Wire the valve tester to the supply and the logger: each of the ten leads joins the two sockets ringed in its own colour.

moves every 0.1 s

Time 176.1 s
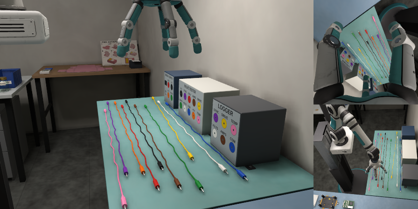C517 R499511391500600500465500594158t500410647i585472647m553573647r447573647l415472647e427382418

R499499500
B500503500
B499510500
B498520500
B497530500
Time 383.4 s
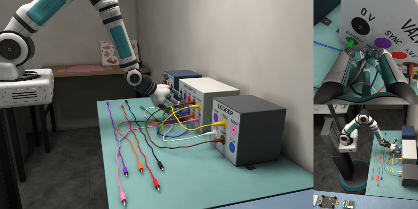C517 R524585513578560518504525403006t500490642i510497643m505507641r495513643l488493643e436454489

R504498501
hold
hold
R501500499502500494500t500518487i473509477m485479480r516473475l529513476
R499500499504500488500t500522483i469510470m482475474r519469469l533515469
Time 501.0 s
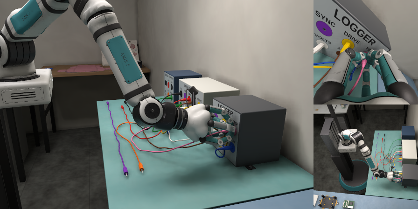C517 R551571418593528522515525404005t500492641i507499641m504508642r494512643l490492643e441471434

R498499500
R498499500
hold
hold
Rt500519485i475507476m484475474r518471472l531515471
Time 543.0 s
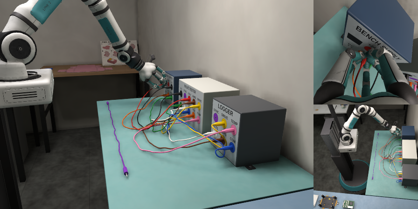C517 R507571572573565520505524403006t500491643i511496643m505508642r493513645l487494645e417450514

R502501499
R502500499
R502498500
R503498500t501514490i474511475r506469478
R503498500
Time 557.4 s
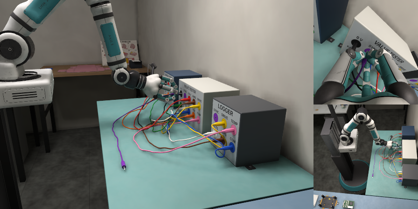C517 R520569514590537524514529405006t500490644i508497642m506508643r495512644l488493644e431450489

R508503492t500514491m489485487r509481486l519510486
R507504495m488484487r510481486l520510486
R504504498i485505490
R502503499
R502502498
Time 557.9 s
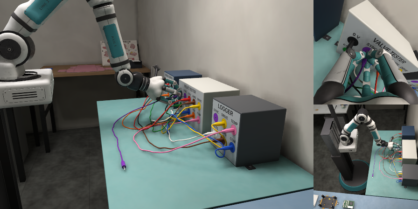C517 R523571512589538524513528405006t500490644i508497642m506508643r495513644l488493644e433451488

R502502498t500516490i484506488m488483485r510479484l521510484
R502500499
R502499500t500516489i483506487m487482484r511479483l522511483
R503499500t500518487i480507484m485480481r513476480l525512480
R503499500t500519486i479507483m485479480r513475479l526512479
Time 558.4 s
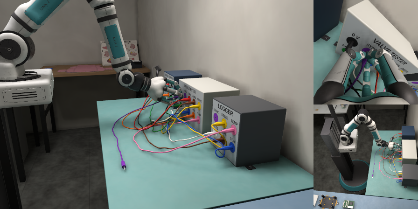C517 R524572513589538524513528405006t500490644i508497641m506508643r495513644l488493644e434452488

hold
hold
R500499499502501495500t500519487
R499500498503501490500t500525480i472509474m480473470r518469469l533515469
R499501499503500489500t500524481i473509476m481473472r517470471l532514471
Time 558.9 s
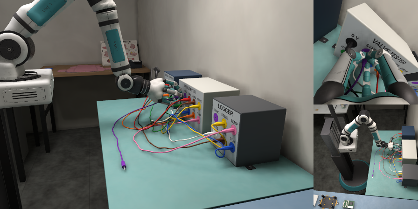C517 R524572513593529524515530406005t500491644i507498641m505508643r496512644l489493644e437455489

R499500499502500490500t500519487i479507483m485479480r513475479l526512479
R501499499501500497500i480507484l525512479
R504498500499500504500
R506497500t500520485i478507481m483478478r514474477l527513477
R508498501t500523482i475508477m481475473r516471472l530514472
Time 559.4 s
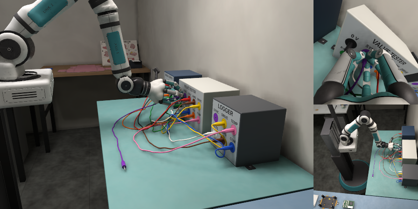C517 R525572513593528524516529406005t500491644i508497641m506508643r496512644l489494644e438457489

R511498502t500526479i472509473m480472469r518468468l533515468
R514499503500500500500t500527478i470510471m479471467r519467466l534515466
R514499502
R516499503
R516499503
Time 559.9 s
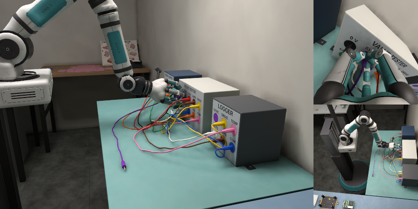C517 R527572513593529524516529406005t500491644i507498641m505508643r496512644l489494643e439457489

hold
hold
R508499501
R501499499500500500500
R499499498
R499499498
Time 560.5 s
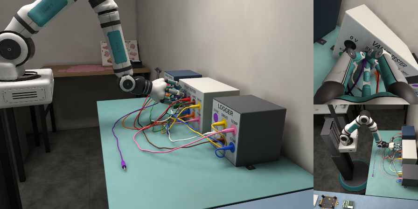C517 R526571513592529524516529406005t500491644i507498641m506507643r496512644l489494643e438456489

R499499498
hold
hold
Rt500523482i474508476m481474472r517470471l531514471
Rt500509492i488504491m490487488r508483487l516509487
R497499498t500492501i508498503m503505501r496500500l496502500
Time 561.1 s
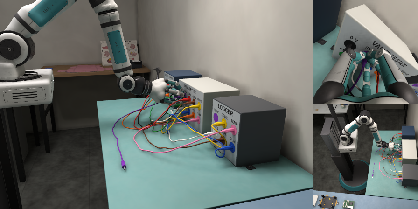C517 R526572513592529524516529406006t500490644i508497641m506508643r496513644l489493644e438456489

R495498498t500486503i515495506m508512504r491507503l488499503
R490494497i514496505r490508503l487500503
R485490495r491507502l489500503
R481486493501501501500r496503501l492500502
R479483489502502503500r499500500l498500500
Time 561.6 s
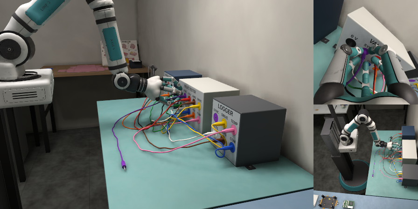C517 R520568511592530524515530406032t500477647i522493647m513519647r485520647l475493647e434452488

R478484481504503507500r501499500l502500500
R479487471506506512500
R481491463508510516500
R482495457509512518500
R482499454509514519500
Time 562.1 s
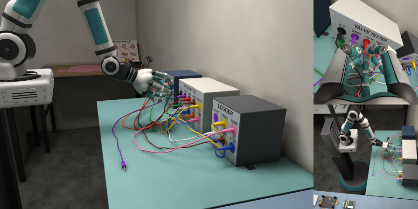C517 R509563495586548516494542410032t500476647i523493647m514519647r486519647l477493647e417438478

R483502453509515519500
R483505454508516518500
R483507454507518517500
R483508455507519516500
R483509456506519516500
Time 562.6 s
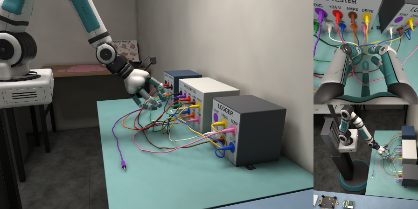C517 R499567470569573501452547425032t500476647i523493647m514519647r486519647l477493647e406433470

R483509458506519516500
R483510460506519515500
R482510460506520514500
R482510461506520514500
R480511461506520514500
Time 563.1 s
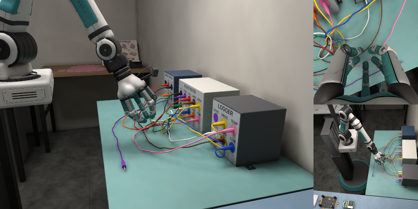C517 R489573448544589491418536455032t500476647i523493647m514519647r486519647l477493647e405433466

R479511461506521514500
R478510462505521515500
R477511464504520515500
R477511467504518514500
R478510471503517513500
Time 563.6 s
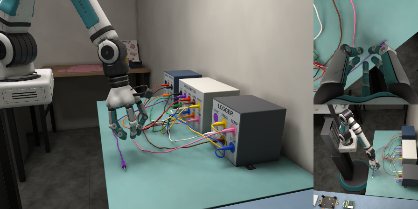C517 R476580429515598489401514492032t500476647i523493647m514519647r486519647l477493647e411436458

R483506479502512510500
R489503487501507506500
R494501494500504503500
R498500499
hold
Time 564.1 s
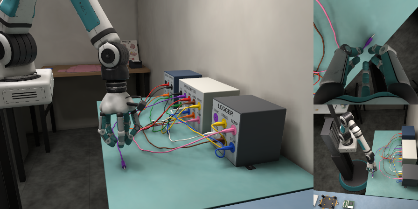C517 R471582422503599490400503506032t500476647i523493647m514519647r486519647l477493647e413438454

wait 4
R499500501
hold
hold
R499500500
hold
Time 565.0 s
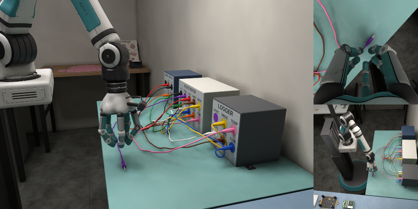C517 R471582423503599490400503506032t500476647i523493647m514519647r486519647l477493647e413438454

R499500499
R501504496
R503510492
R505517486
R506522482500501500500
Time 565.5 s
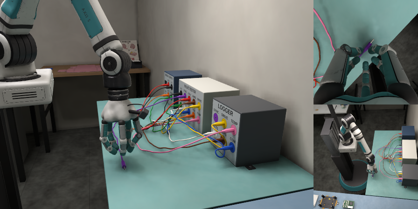C517 R473588418502599490400503506032t500476647i523493647m514519647r486519647l477493647e417441451

R504521485
R502515491
R500510496
R500507499
R500505500
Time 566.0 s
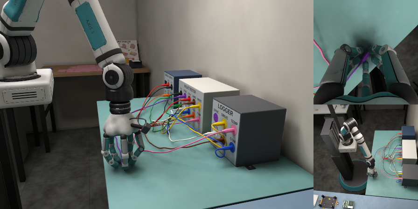C517 R474595414502599490400503506032t500476647i523493647m514519647r486519647l477493647e424447446

R499503500t500502500i498501500m499498500r501499500l503500500
R499501499t500506500i495501500m497496500r503496500l506501500
R499501497m497495500
R499501497t500506500i495502500m497495500r503496500l506501500
R499501498i495502500r500500499l502500499
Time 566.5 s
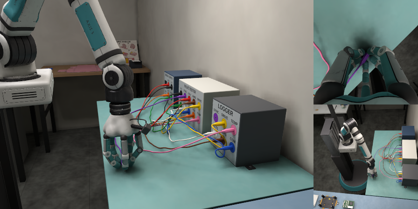C517 R474595413503599490400503506021t500483647i519493647m511514647r487517648l481494648e424447446

Rt500501499i498501499m499498499r503497498l504501498
R499501499t500501498i498501498m498498498r503496497l505502497
R499498500t500501499
R499495500
hold
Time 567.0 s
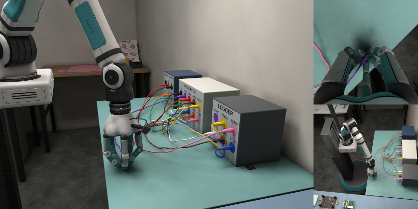C517 R474594413502599490400503506017t500485646i517494645m509512645r489517646l484494646e424447445

Rr501497499
hold
hold
R500496500t500505497i491503496m495493496r505490495l510504495
R499493501t500513492i481506488m489485488r512481487l520508487
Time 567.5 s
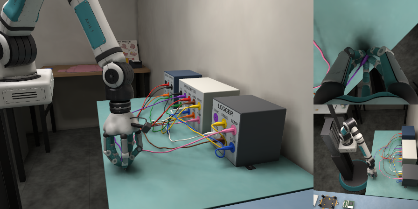C517 R474593413503599490400503507012t500488644i516494645m507510644r491515645l485493646e423446446

R498488504t500519487i471509479m484478479r517474478l529511478
R497484509t500517488i473509479m485479480l527513478
R495480517t500513492i481507486m488484487r510480486l522512483
R493481522i480507485m488484486r510480486l522512483
R495488515r510479485l523512482
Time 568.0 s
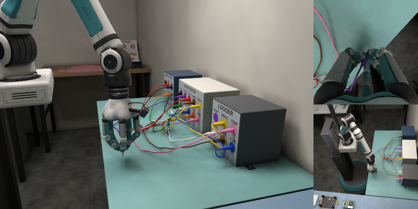C517 R472585420503599490400503506007t500490643i512496643m506508642r494513644l488493644e417441452

R498496505t500513491i479507484m487483485r510478484l523513482
Rt500514490i478507482m487482484l524513481
Rr511477483l524513480
R500499500t500515490i477508481m486481483r511476482l525514480
R502496501499497499500i476508481l525514479
